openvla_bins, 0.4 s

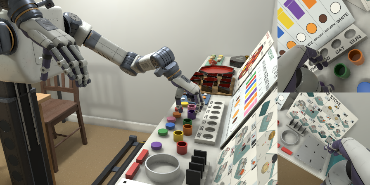R -172 -34 599, 5 94 33, 92 8 -38, 96, tips 15 -12 123, 21 106 124, 4 106 125, -13 107 122, -28 104 102. L 189 69 991, 5 94 33, -92 -8 38, 41, tips 15 -19 124, 24 -74 126, 7 -75 125, -10 -40 66, -22 -39 60. Base. Camera 459, -5 -94 -33

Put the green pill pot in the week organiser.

128 128 128 128 128 128 255 128 128 128 128 128 128 128 128 128 128 128 128 128 128 128 123 134 109 128 128 128 109 128 128 128 128 128 128 128 128 128 128 128 128 128 128 128 128 128 128
